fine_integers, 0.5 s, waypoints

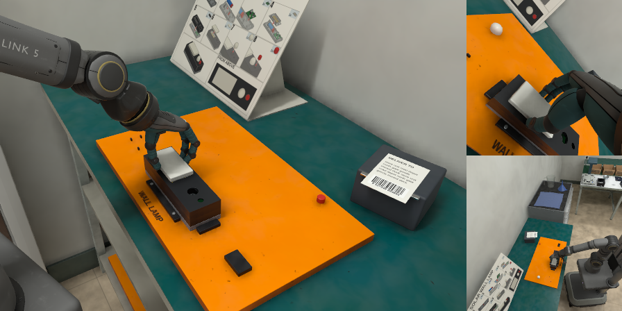R 417 -53 73, -1 0 -100, 94 -33 -1, 39, tips 13 13 104, 18 65 105, 3 65 106. Camera 11 -481 499, 66 48 -58, 60 -80 3
41694,-5311,7292,-25625,-18106,195,3909,1286,1310,10449,1803,6468,10549,347,6491,10566

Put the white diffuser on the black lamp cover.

41694,-5311,7092,-25649,-18123,161,4002,1284,1210,10449,1788,6575,10547,346,6599,10564
